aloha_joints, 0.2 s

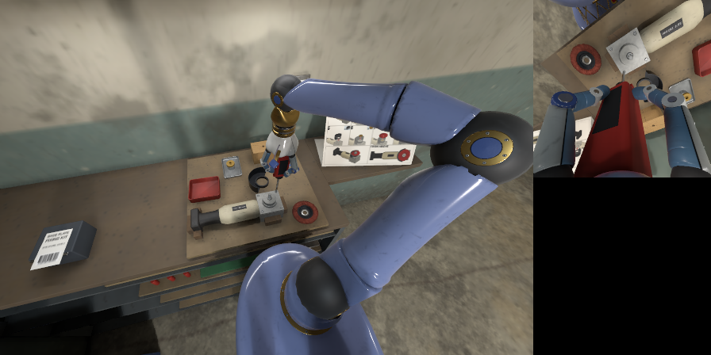R joints -100 -36 -77 115 -36 76 6, 405 -11 218, 1 1 -100, 87 48 1, 39, tips 0 -29 145, 20 12 145, -25 16 146. Torso joints 577. Base. Head -14 52. Camera 14 132 695, 60 -15 -78, -25 -97 0
[-1.745, -0.629, -1.343, 2.014, -0.627, 1.330, 0.111, 0.27, 0.000, -0.029, 0.145, 0.020, 0.012, 0.145, -0.025, 0.016, 0.146, 0.577, 0.000, 0.000, 0.000, -0.250, 0.901]

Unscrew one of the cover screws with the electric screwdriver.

[-1.686, -0.620, -1.274, 2.042, -0.608, 1.346, 0.118, 0.17, 0.000, 0.003, 0.128, -0.014, -0.008, 0.118, 0.014, -0.008, 0.118, 0.577, 0.000, 0.000, 0.000, -0.252, 0.900]
